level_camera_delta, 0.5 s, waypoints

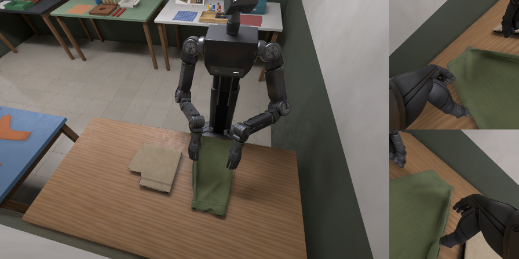R -15 923 469, 7 100 -4, -25 -2 -97, 66, tips 12 0 104, 18 79 105, 4 79 105, -11 79 102, -23 80 90. L 163 923 421, -8 100 0, 28 2 96, 66, tips 13 0 105, 18 -79 105, 3 -79 105, -11 -79 102, -23 -80 90. Base. Camera 1045, -3 82 57, 100 4 0

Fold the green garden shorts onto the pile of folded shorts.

R501581499502503501499t500500500i500500500m500500500r500500500l500500500 L499582499502499498501t500500500i500500500m500500500r500500500l500500500 B500500500
